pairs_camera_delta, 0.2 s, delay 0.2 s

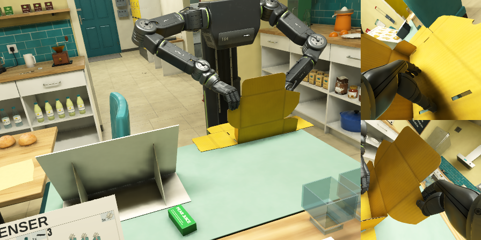R 215 -54 1207, 31 92 22, 71 -7 -70, 0, tips 16 43 99, 17 51 105, 4 49 104, -10 47 102, -23 48 92. L 404 44 1388, 14 95 28, 90 -24 37, 80, tips 13 7 104, 18 -86 105, 3 -86 105, -10 -86 102, -23 -84 88. Base. Camera 636, -11 -92 -39

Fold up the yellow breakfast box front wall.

R: position x=-4 y=-3 z=+8 rotation rx=+1.5 ry=+13.9 rz=+6.1 thumb thumb_x=+0 thumb_y=+3 thumb_z=-2 index index_x=+0 index_y=-3 index_z=+0 middle middle_x=+0 middle_y=+0 middle_z=+0 ring ring_x=+0 ring_y=+0 ring_z=+0 little little_x=+0 little_y=+0 little_z=+0 | L: position x=+3 y=+7 z=+6 rotation rx=+0.7 ry=+0.0 rz=-0.7 grip=-15 thumb thumb_x=+4 thumb_y=-4 thumb_z=+2 index index_x=+0 index_y=+0 index_z=+0 middle middle_x=+1 middle_y=+5 middle_z=+1 ring ring_x=+0 ring_y=+1 ring_z=+0 little little_x=+0 little_y=-1 little_z=-1 | base forward=+0 left=+0 turn_left=+0.0
